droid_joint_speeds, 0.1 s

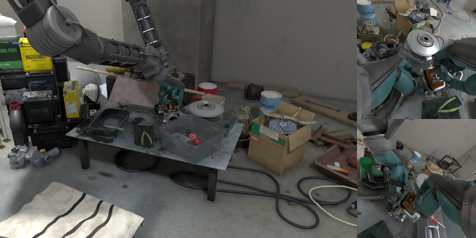R joints 27 12 -69 67 3 -40 47, 492 17 100, 2 0 -100, 91 41 1, 0, tips 17 42 105, 19 52 107, 7 45 63, -10 43 56. L joints 57 16 -134 52 50 9 120, 481 65 60, -28 -70 -66, -89 -8 45, 18, tips 15 -24 125, 15 -68 125, 7 -45 63, -10 -43 56. Torso joints 10. Base. Camera 459 -1126 639, 4 89 -46, 100 -4 2

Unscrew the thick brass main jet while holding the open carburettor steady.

[0.03, 0.02, 0.00, -0.01, 0.04, 0.02, -0.03, 1.00, 0.000, 0.000, 0.000, 0.000, 0.000, 0.000, 0.000, 0.000, 0.000, 0.000, 0.000, 0.000, 0.02, -0.08, -0.08, -0.08, 0.01, 0.04, 0.08, 0.98, 0.000, 0.000, 0.000, 0.000, 0.000, 0.000, 0.000, 0.000, 0.000, 0.000, 0.000, 0.000, 0.000, 0.000, 0.000, 0.00]
